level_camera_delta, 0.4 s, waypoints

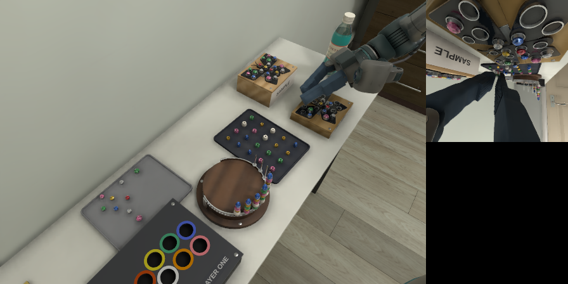R 232 497 544, -82 51 -26, 22 -15 -97, 6. Base. Camera 565, 0 78 63, 100 0 0

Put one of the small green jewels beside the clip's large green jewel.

R500512500500500500498 B500500500
